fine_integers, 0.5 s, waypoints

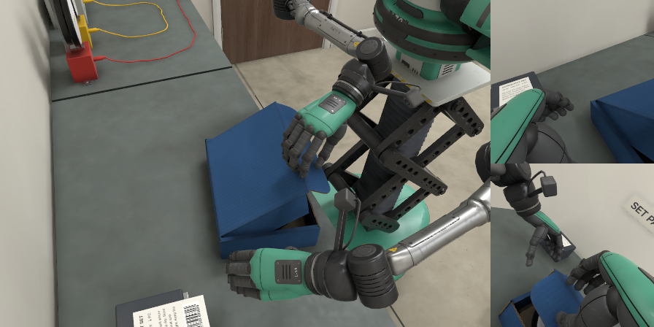R 487 247 173, 31 12 -94, 89 30 34, 39, tips 15 20 125, 21 74 126, 4 75 126, -13 75 121, -28 76 110. L 628 345 86, -6 -53 -84, -94 31 -12, 85, tips 15 3 124, 21 -97 126, 4 -96 125, -12 -97 122, -28 -97 106. Base. Camera 797 648 687, -28 -64 -72, -92 40 1
48674,24709,17316,16991,23785,4239,3944,1499,2005,12504,2124,7441,12566,393,7458,12562,-1288,7455,12127,-2767,7630,10951,62801,34485,8596,15448,-22200,5863,8499,1477,336,12409,2096,-9687,12567,388,-9640,12538,-1232,-9680,12184,-2788,-9749,10593,0,0,0

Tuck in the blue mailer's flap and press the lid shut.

48741,24675,17229,16970,23791,4256,4123,1299,1805,12404,2120,7382,12562,395,7463,12558,-1286,7459,12123,-2763,7647,10950,65706,30490,5852,13010,-26085,1353,8488,1483,326,12412,2091,-9725,12563,386,-9657,12539,-1228,-9698,12182,-2782,-9746,10619,-4,4,2
